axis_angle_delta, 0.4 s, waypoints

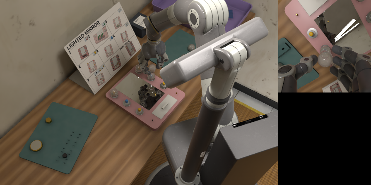R 551 65 131, 0 0 -100, 11 99 0, 36, tips 0 -29 175, 30 26 177, 0 31 178, -30 25 177. Base. Camera -357 431 1270, 55 -18 -81, -31 -95 0

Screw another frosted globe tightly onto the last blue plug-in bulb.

position: -4.5 7.5 0.0; rotation: 0.00 0.00 1.00 46.4; gripper: 2.2; thumb: 0.0 0.5 -0.2; index: 0.0 0.0 0.0; middle: 0.0 -0.8 -0.2; ring: 0.0 0.0 0.0
